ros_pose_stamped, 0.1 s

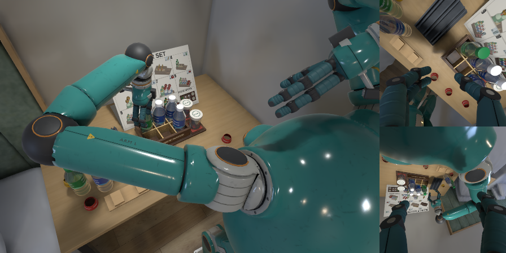R 107 92 525, 33 54 -78, -59 76 28, 126, tips 0 -75 146, 12 74 147, -12 74 147. L 407 307 229, 0 0 -100, 82 -58 0, 44, tips 0 31 145, 12 -30 146, -12 -30 147. Base. Camera -110 411 775, 58 -32 -75, -39 -92 9
right_pose: {position: {x: 0.1071, y: 0.0919, z: 0.5249}, orientation: {x: -0.265, y: 0.905, z: 0.226, w: 0.246}}
right_gripper: {position: 0.1261}
right_thumb: {thumb_x: 0.0000, thumb_y: -0.0749, thumb_z: 0.1456}
right_index: {index_x: 0.0115, index_y: 0.0737, index_z: 0.1467}
right_middle: {middle_x: -0.0115, middle_y: 0.0737, middle_z: 0.1467}
left_pose: {position: {x: 0.4074, y: 0.3070, z: 0.2292}, orientation: {x: 0.888, y: 0.461, z: 0.000, w: 0.002}}
left_gripper: {position: 0.0441}
left_thumb: {thumb_x: 0.0000, thumb_y: 0.0313, thumb_z: 0.1455}
left_index: {index_x: 0.0115, index_y: -0.0298, index_z: 0.1464}
left_middle: {middle_x: -0.0115, middle_y: -0.0299, middle_z: 0.1466}
base: {forward: 0.0000, left: 0.0000, turn_left: 0.000}

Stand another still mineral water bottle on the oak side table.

right_pose: {position: {x: 0.1068, y: 0.0916, z: 0.5252}, orientation: {x: -0.265, y: 0.904, z: 0.227, w: 0.246}}
right_index: {index_x: 0.0115, index_y: 0.0736, index_z: 0.1468}
right_middle: {middle_x: -0.0115, middle_y: 0.0736, middle_z: 0.1468}
left_pose: {position: {x: 0.4291, y: 0.2565, z: 0.2294}, orientation: {x: 0.888, y: 0.461, z: 0.000, w: 0.004}}
left_gripper: {position: 0.0444}
left_thumb: {thumb_x: 0.0000, thumb_y: 0.0314, thumb_z: 0.1455}
left_index: {index_x: 0.0115, index_y: -0.0299, index_z: 0.1463}
left_middle: {middle_x: -0.0115, middle_y: -0.0300, middle_z: 0.1466}
base: {forward: -0.0002, left: 0.0001, turn_left: 0.000}
